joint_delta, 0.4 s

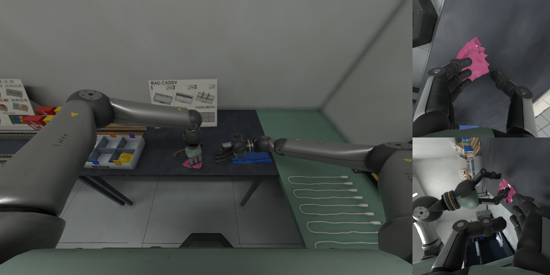R joints 72 48 -111 90 5 43 -120, 530 -46 876, 0 98 -22, 0 -22 -98, 20, tips 0 27 111, 23 66 147, 0 65 146, -23 65 147. L joints 90 14 -115 90 -68 -10 12, 549 76 785, 16 9 -98, 89 43 19, 35, tips 0 27 145, 23 -26 147, 0 -26 147, -23 -26 147. Torso joints 705. Base. Head 0 49. Camera 134 -1 1429, 66 0 -75, 0 -100 0

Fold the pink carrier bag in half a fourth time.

R500500500500500500500499t500500500i500501500m500500500r500501500 L510514485532540495364501t500500500i500497501m500499500r500500500
